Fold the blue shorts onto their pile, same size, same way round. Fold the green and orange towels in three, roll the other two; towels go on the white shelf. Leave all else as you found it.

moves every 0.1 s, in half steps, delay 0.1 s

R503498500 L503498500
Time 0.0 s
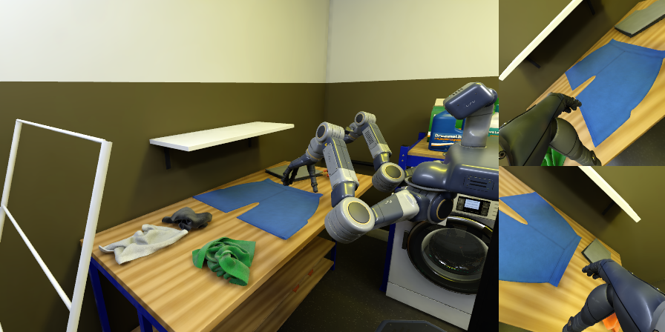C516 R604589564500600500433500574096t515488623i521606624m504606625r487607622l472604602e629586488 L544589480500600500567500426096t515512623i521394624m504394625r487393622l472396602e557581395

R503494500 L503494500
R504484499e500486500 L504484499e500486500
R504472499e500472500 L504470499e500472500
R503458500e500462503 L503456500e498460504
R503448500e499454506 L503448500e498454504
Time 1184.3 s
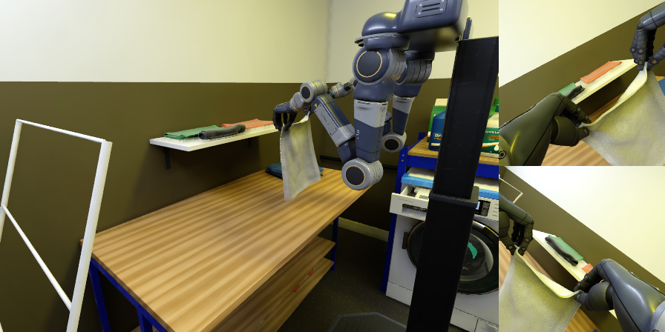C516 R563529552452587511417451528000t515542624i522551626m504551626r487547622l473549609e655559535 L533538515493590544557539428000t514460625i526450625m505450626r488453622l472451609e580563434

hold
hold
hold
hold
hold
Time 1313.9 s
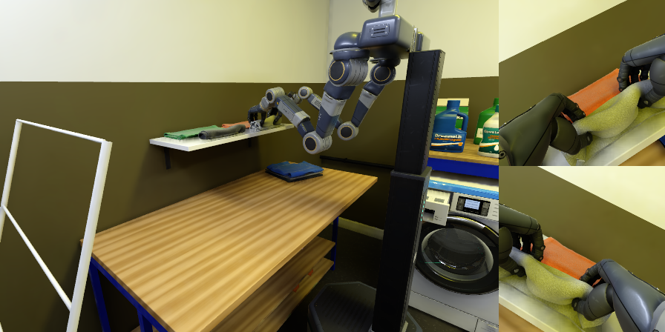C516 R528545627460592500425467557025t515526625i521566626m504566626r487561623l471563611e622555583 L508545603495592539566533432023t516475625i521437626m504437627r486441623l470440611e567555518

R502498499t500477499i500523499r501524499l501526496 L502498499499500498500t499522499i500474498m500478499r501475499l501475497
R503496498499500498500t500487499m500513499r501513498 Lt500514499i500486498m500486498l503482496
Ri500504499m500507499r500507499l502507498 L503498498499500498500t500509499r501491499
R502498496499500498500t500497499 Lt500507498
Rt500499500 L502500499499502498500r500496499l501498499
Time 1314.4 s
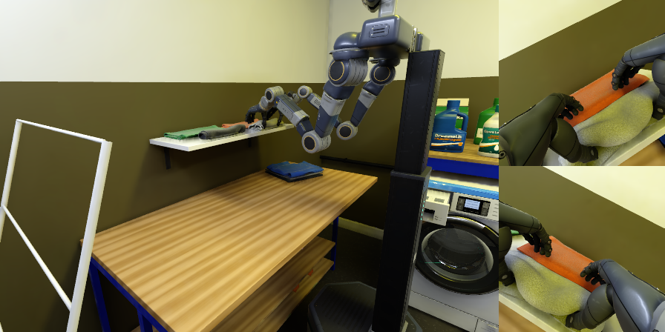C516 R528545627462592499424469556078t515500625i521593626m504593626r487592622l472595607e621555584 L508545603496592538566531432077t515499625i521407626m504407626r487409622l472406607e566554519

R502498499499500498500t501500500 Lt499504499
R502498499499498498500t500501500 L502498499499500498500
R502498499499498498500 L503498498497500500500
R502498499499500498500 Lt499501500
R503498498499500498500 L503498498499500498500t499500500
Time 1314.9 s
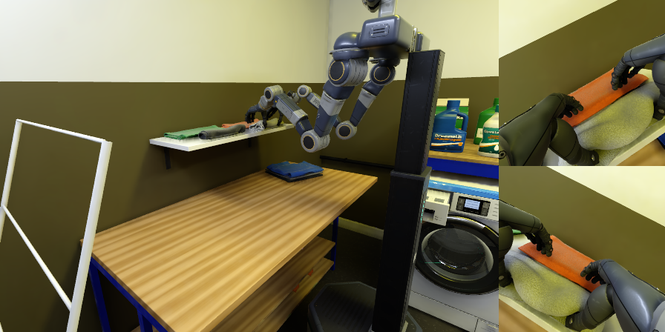C516 R528545627463593498423471556078t515500624i521593625m504594625r487594622l473594608e621554584 L508545603497593536566529431081t515503624i521407626m504407626r487406622l473405607e565554519

R502498496499500498500 Lt500499500
R500498497499500498500 L502498499499502498500t500499500
hold
R502498499499500498500 L502498499499500498500t500499501
Lt500498501
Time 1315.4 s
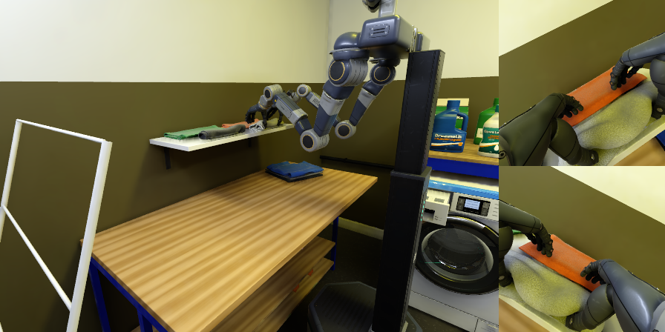C516 R528545627465594497422473556078t515501624i521593625m504594625r487594622l473594608e620554585 L508545603499594535566527430080t515501624i521407626m504407626r487406622l473405607e565553520

R503498498499498498500 L503498498497500500500
R503498498499498498500
R502496499499500498500 L502498499499502498500
R502498499499500498500
R500500497499500498500 L500498497499500498500
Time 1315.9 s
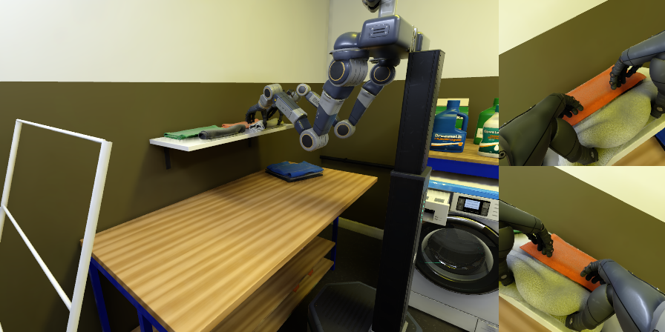C516 R529544627467594495421475556078t515501624i521593625m504594625r487594622l473594608e619553586 L508545603501594534566525429078t515500625i521407626m504407626r487406622l473405607e564553521

R502500496499500498500
R502498496
hold
R502498499
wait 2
R503500498501500502500 L503498498
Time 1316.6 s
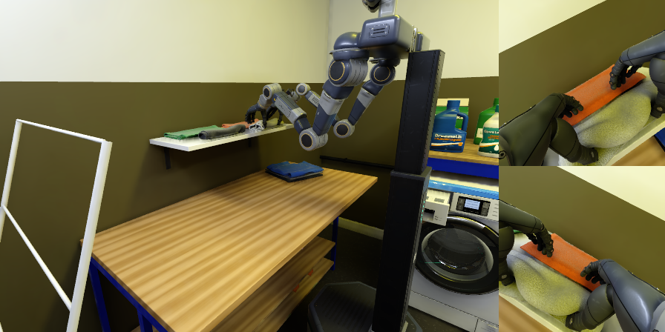C516 R529545626467594495421476556078t515501624i521593625m504594625r487594622l473594608e618553586 L508545603501594533566524429078t515500625i521407626m504407626r487406622l473405607e564552521

R503500498502500503500 L505500496502500503500
R504500499504502505500 L504500495506498505500
R504500499505502506500 L504500495506498505500
R503500498506502508500 L504500495508498507500
R502502499507502510500 L502502496508498507500
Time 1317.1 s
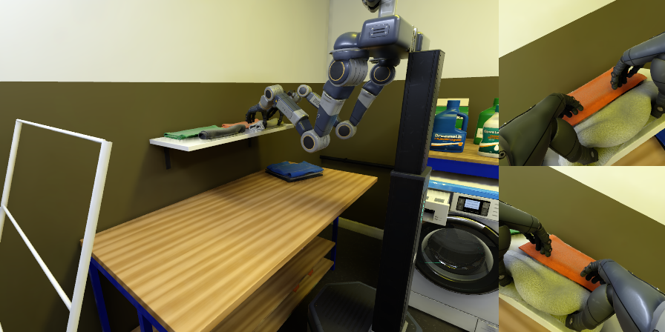C516 R529545627463593499423470556078t515501624i521593625m504594625r487594622l473594608e621555584 L509545603496593538566531431078t515500625i521407626m504407626r487406622l473405607e566555518

R502502499506502511500 L502502496508498507500
R502502499504502509500 L502504496508498507500
R498502501 L499504498505498504500t500500499
R497504502
R496504505 L495506504
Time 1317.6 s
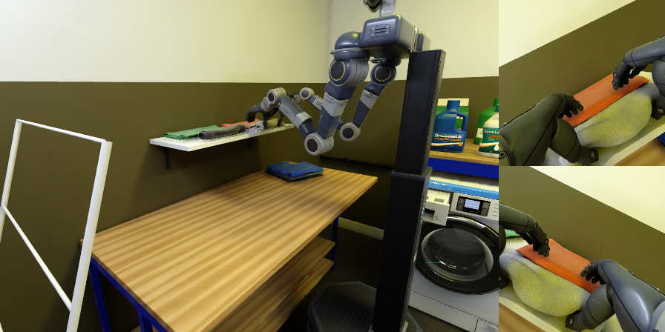C516 R529545627457590502426463556078t515500624i521593625m504594625r487594622l473594608e624556582 L509544602492590542566537434078t515500624i521407626m504407626r487406622l473405607e568556515

R495504506 L494506505
R495504506 L492506506
R496504505 L492504506
R495504506 L490504507
R494504505 L492504509t498500501
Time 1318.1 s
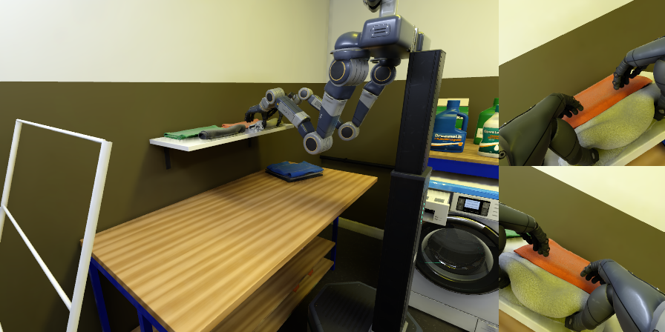C516 R527545628457590502426464556079t516500624i521593625m504594625r487594622l473594608e623556583 L507545604492590542566536434078t516500624i521407626m504407626r487406622l473405607e567555517

R495504504 L493504508
R497502502 L495506504
L497506502t498498500
R498504501 Lt498497500
Rt498501500
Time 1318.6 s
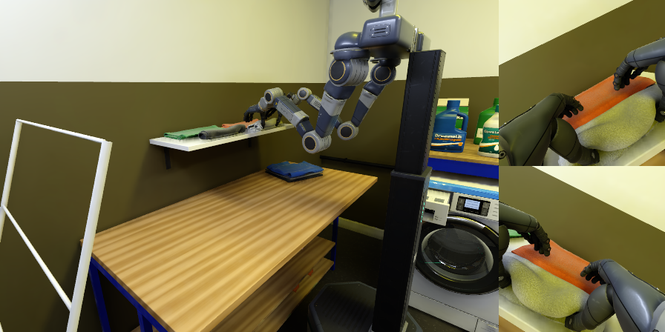C516 R526545629457590502426464556079t516500624i521593625m504594625r487594622l473594608e622555584 L505544605493590542566536434079t516501624i521407626m504407626r487406622l473405607e566555518

Lt497497500
hold
R502502499t498497500i500504500m500504500r500504499l499505498 Lt497503500i500495500m500495500r500495500l500497499
R502496499t498487498i500509500m500512500r500510500l499510495 L500498497t498513498i500490499m500487499r500487500l499491496
R503490498t498485497i500509500m500512500l499510495 L502492496t498515497
R510486493t499486496i500507499r500507500 L508488494t498515496i500493499m500493500l500495497
R515480486t500492497r500504500 L516482488t499510496
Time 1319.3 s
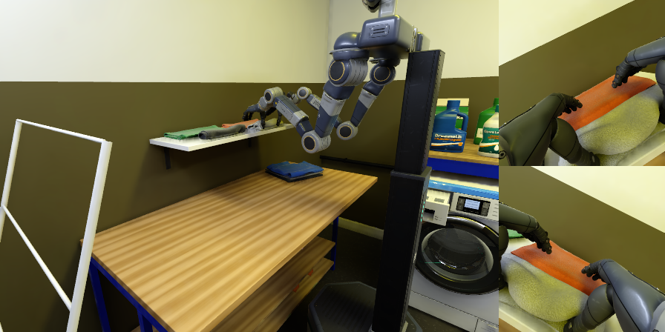C516 R527543629457590502426464556096t514486622i521604625m504606626r487604622l472604603e622555584 L506543605492590542566536434096t513513622i521396625m504394625r487394622l472397603e566555518

R518476484t501499500 L518476484t501504498
R516474485t501503502 L517474483t502498502
R513472490t501504502 L510472487t502495503
R508468494 L507468492t501496502
R508464497 L504464495
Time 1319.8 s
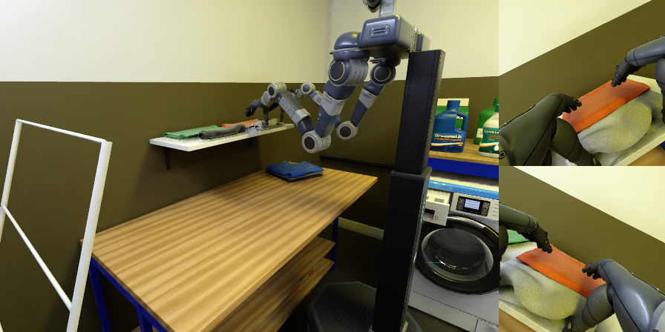C516 R530536626457590502426463556096t515487623i521606624m504607625r487607622l472605602e621554584 L509536602492590542566537434096t515513623i521394624m504394625r487394622l473398603e566554519

R508466497 L504466492
R511472494 L507472490
R512476493 L509478488e500494513
R514480492 L510480487
R517482493 L509482486
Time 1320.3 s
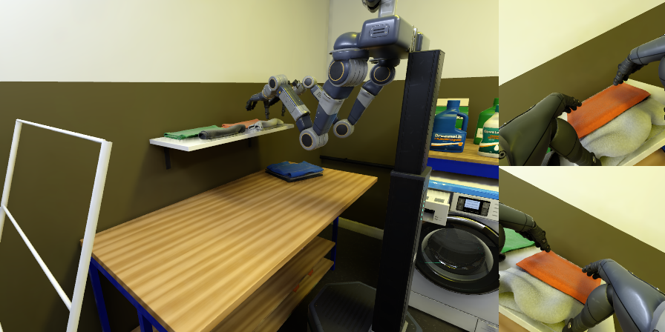C516 R533529625457590502426463556096t515487623i521606624m504607625r487607622l472605602e618552586 L511529599492590542566537434096t515512623i521394624m504394625r487394622l473398603e565552523

R518484491 L510484483
R518486491 L511486482
R520486490 L513486480
R522486489 L515486479
R526486488 L516486478
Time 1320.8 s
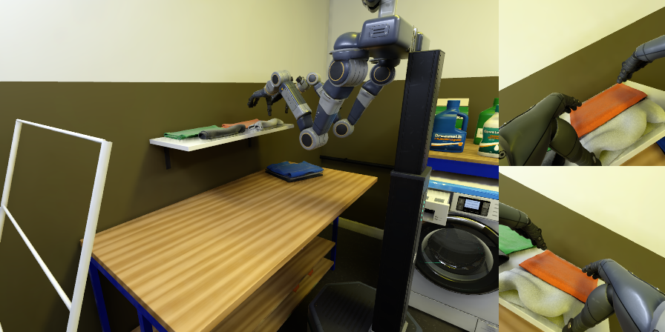C516 R538525623457590502426463556096t515487623i521606624m504607625r487607622l472605602e618552586 L513525595492590542566537434096t515512623i521394624m504394625r487394622l473397603e564552523

R528486487 L517488475
R528488487 L518488474
R529490486 L517488473
R532490486 L519490471
R534490485 L520492470
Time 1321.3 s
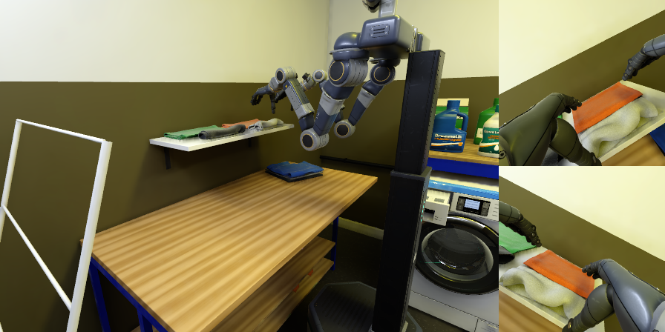C516 R545522619457590502426463556096t515487623i521606624m504607625r487607622l472605602e619553586 L518522588492590542566537434096t515512623i521394624m504394625r487394622l472397603e565553521

R535492484 L522492469
R537492483 L522492466
R537494483 L523492463
R539496481 L523494463
R540496483 L522496466
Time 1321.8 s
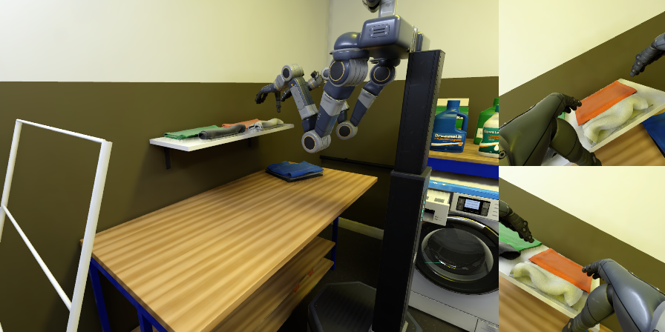C516 R555520615457590502426463556096t515487623i521606624m504607625r487607622l472605602e622555585 L523520579492590542566537434096t515512623i521394624m504394625r487394622l472397603e566555518

R535496484 L522498469
R529498486 L518498474
R523498491 L515498479
R514498495
L502500496
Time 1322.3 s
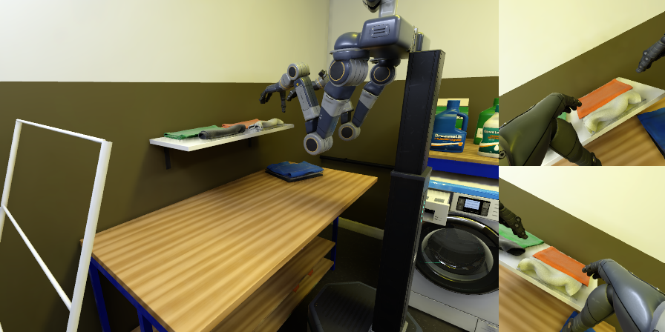C516 R562520612457590502426463556096t515487623i521606624m504607625r487607622l472605602e624556584 L527520573492590542566537434096t515512623i521394624m504394625r487394622l472397603e568556516

hold
hold
R500500497
hold
hold
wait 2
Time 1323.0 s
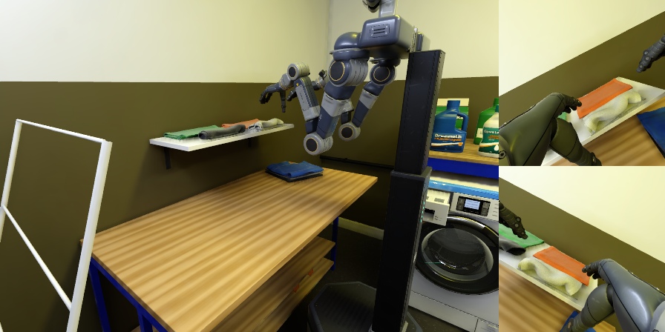C516 R562520612457590502426464556096t515487623i521606624m504607625r487607622l472605602e624556584 L527520573492590542566536434096t515512623i521394624m504394625r487394622l472397603e567556516

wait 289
R497498502t500510502i500492501m500496500r500496500l501497502 L500498503t500490502i500507501m500504500r500504500l500504502
R492498506499500498500t500517502i500484501m500488500r500488500l501491505 L495498506497500500500t500483502i500515501m500512500r500512500l500510505
R484500509499500496500t500515501i500486501m500488500 L490500513496500498500t500485501i500514501r500512500l500510505
R480502513498500494500t500511500i500488500m500488500r500490499l500492504 L485502516495500496500t500489500i500511500m500511500r500511500l500511503
R477502512496500495500t500510500i500488500m500488500r500489500l500491503 L483504517495500496500t500490500i500511500m500512500r500512500l500511502
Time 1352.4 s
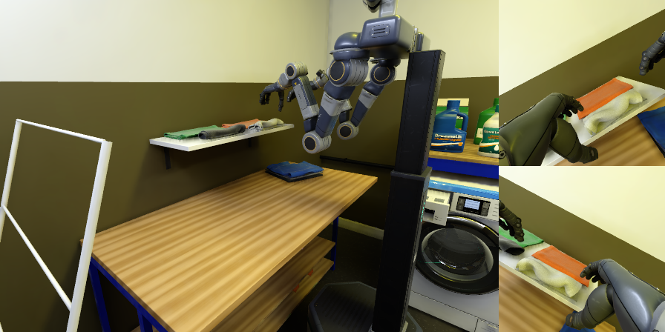C516 R558520614460592501425466557071t515505625i521588626m504593625r487594622l472595607e622554586 L525520575494592540566534433071t515495625i521411626m504407625r487407622l473410609e566554519

R478502514496500495500t500512500i500489500m500488500r500488500l500490502 L483504517495500496500t500487500i500510500m500512500r500512500l500513500
R480504513498500494500t500511500i500488500m500488500r500488500l500488501 L485504516495500496500t500489500i500511500m500512500r500512500l500511500
R481506511498500494500t500509500i500488500m500488500r500488500 L485504516496500495500t500491500i500512500m500512500r500512500l500511500
R481506511496500495500t500509500i500492500m500488500r500488500l500495498 L485506516496500495500t500491500i500512500m500512500r500512500l500505500
R480506513496500495500t500509500i500494500m500489500r500488500l500493499 L484508515495500496500t500491500i500506500m500511500r500507500l500505500
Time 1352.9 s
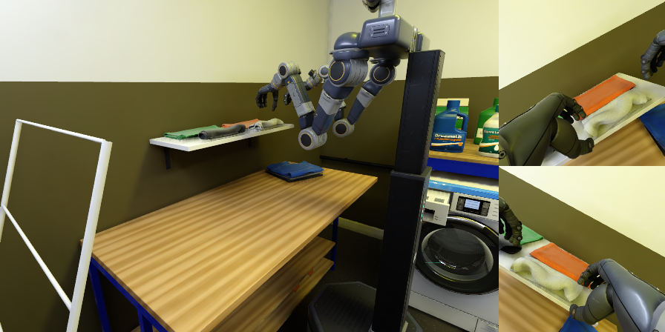C516 R552522618465594498423473557035t515521625i521569626m504573626r487574622l473578610e617551588 L520522581498594535568527432036t515479625i521430626m504427626r487427622l473428609e563551523

R480508513496500495500t500503500m500494500r500494500l500490500 L485508514495500496500t500496500i500504500m500506500r500506500l500503500
R481510511498500494500t500501500i500499500m500499500r500496500l500495500 L486508515495500496500t500499499i500503499m500501499
R483510510498500494500t500507498i500496499m500498499l500496500 L486510515495500496500t500493498i500505499m500502499
R483510510496500495500t500503500i500499500m500499500 L488510514495500496500t500498500i500501500m500501500
R483510510496500495500t500507498i500496499m500497499 L490510513495500496500i500499500
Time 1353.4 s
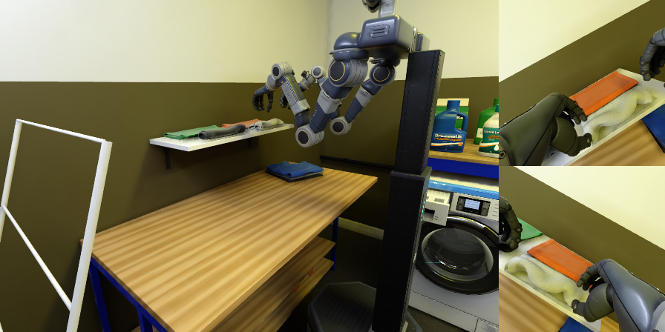C516 R547525622470595494421479558022t515529624i521565625m504566625r487566622l473569609e614549590 L516525585502595530568521430021t515470624i521436625m504433625r487433622l473431609e560549526

R486512511498500494500t500499500i500501500m500500501 L488512511495500496500
R487512510498500494500m500501500 L487512512495500496500
R487512510496500495500m500501500 L487512512495500496500
R487512510496500495500 L488512511495500496500
R487512510498500494500 L490512510495500496500
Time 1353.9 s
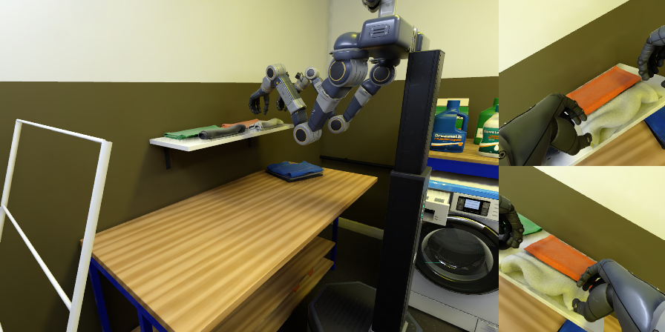C516 R542529625476597491420485559023t515528624i521565625m504566625r487566622l473569609e612547592 L512529589506597525569514429024t515472625i521434625m504433625r487433622l473431609e558547527

R487512510498500494500 L490512510495500496500
R489514508496500495500 L492514509496500495500
R490516507496500495500 L492518509498502497500
R492518506496500495500 L492518509498502497500
R492518506498500497500 L492518506496500498500
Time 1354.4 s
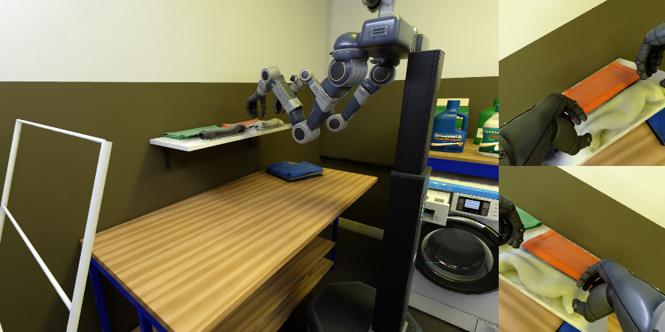C516 R539534628481598488420492559023t515528624i521565625m504566625r487566622l473569609e611546593 L509534592510597521569509428024t515472625i521434625m504433625r487433622l473431609e557546528

R494518505498498497500 L494518505496500498500
R495516504 L497516502
R498510504 L498510501499500498500
L500504500
hold
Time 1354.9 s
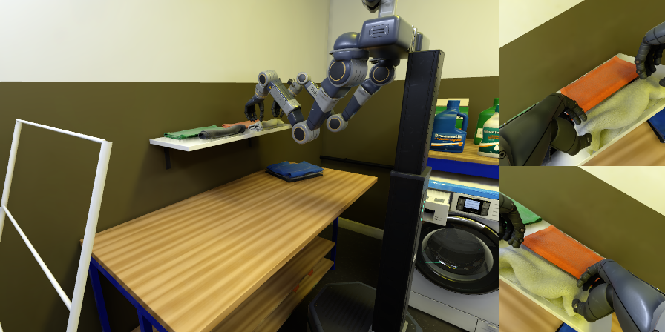C516 R538537629483598487419494558023t515528624i521565625m504566625r487566622l473569609e612546593 L507537593511598518569506428024t515472625i521434625m504433625r487433622l473431609e557546528

hold
hold
R500500497499500498500
L502502499
R502502499 L502504499
R503506498 L502506499
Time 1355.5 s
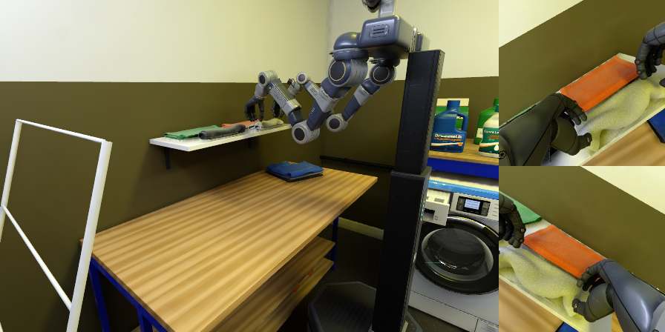C516 R538538629484598486419495558023t515528624i521565625m504566625r487566622l473569609e611546593 L507538593511598518569506428024t515472625i521434625m504433625r487433622l473431609e557546528

R503510498 L502508499
R500512497 L503512498
R500514497 L502512499
R500514497 L500512500499502498500
R502514499 L502514499
